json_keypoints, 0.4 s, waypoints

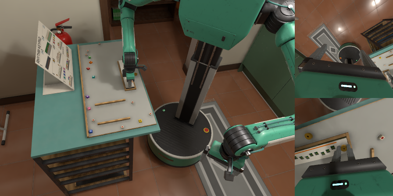R 247 -379 51, 0 0 -100, 79 61 0, 20. L 629 246 303, 0 0 -100, 0 -100 0, 110. Base. Camera 1039 115 1063, -57 -26 -78, -48 87 6
{"right": {"points": [247.6, -379.2, 170.7, 231.6, -391.5, 50.8, 262.9, -367.3, 50.6]}, "left": {"points": [629.6, 245.0, 423.2, 629.2, 180.6, 302.9, 629.4, 310.6, 303.5]}, "base": [0.0, 0.0, 0.000]}

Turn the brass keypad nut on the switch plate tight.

{"right": {"points": [250.7, -378.4, 170.8, 236.6, -374.7, 50.7, 266.2, -382.5, 50.9]}, "left": {"points": [629.8, 245.1, 423.1, 629.4, 180.6, 302.8, 629.6, 310.6, 303.4]}}
